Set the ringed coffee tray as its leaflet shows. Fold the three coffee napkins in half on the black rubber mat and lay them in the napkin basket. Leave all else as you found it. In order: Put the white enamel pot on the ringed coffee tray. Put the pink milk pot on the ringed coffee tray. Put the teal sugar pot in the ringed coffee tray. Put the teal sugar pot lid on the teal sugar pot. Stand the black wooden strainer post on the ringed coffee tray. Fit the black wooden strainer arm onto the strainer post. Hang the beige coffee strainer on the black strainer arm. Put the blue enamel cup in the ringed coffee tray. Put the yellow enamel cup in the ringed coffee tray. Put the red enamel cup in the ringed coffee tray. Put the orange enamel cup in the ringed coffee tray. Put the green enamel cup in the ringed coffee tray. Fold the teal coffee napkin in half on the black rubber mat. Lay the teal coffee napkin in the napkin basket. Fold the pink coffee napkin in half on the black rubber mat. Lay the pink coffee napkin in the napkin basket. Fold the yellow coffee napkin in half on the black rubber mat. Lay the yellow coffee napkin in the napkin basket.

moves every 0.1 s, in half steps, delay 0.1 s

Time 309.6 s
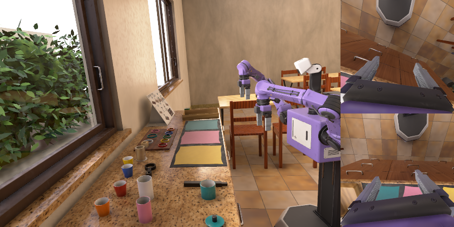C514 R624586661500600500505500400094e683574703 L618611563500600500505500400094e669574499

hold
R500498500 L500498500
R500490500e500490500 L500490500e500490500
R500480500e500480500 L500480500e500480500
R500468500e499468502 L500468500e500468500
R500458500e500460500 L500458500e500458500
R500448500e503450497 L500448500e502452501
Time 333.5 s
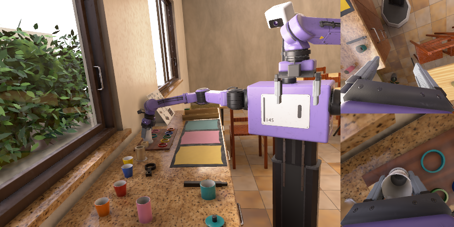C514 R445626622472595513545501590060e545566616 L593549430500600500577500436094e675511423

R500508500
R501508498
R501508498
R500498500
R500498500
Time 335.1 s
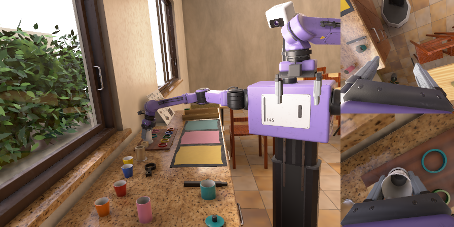C514 R445627622471595513544501590060e544566616 L593549430500600500577500436094e675511423

hold
hold
hold
R500500500
hold
hold
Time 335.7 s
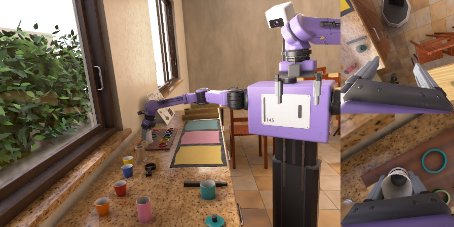C514 R445627622472595513545501590060e544566616 L593549430500600500577500436094e675511423

hold
R500498500
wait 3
R501500498500500500522
hold
hold
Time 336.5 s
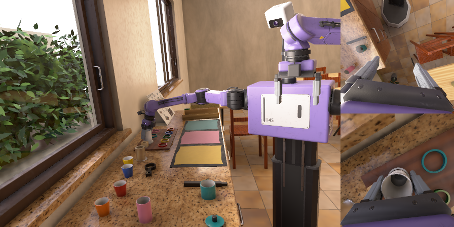C514 R445627622472595513545501590082e544566616 L593549430500600500577500436094e675511423

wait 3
R502492501
R502482501
R500456500
R500430497
R499406489502498501500
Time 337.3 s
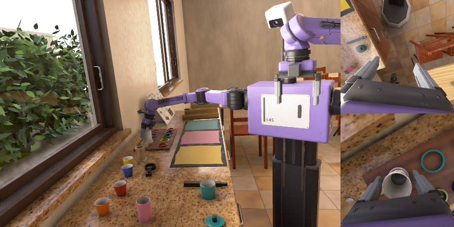C514 R445622622472595512545502590082e545565616 L593549430500600500577500436094e675511423

R499400473500496503500
R501418440500490503500
R500446408502484504500
R498474385502478507500
R498490380502476507500
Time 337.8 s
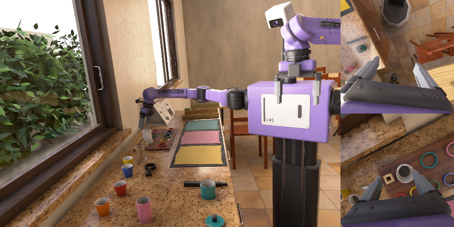C514 R445604610468594511538502593082e545562616 L593549430500600500577500436094e675511423

R499496378502476507500
R500498377500476506500
R500498377499476507500
R500498374499476507500
R500498377501476508500
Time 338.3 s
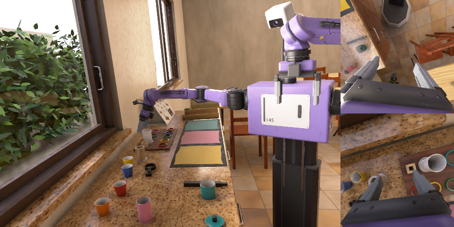C514 R445603582461592506520502598082e541562614 L593549430500600500577500436094e675511423

R502498375502476507500
R502498378502478507500
R502498375500478506500
R503500376499476507500
R504500375499476507500
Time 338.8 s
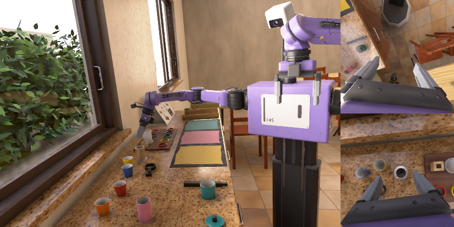C514 R445603554456590499502501600082e532563607 L593549430500600500577500436094e675511423

R506500376499476507500
R506500376500478506500
R507500377500478506500
R507502377500478506500
R509502376499476504500
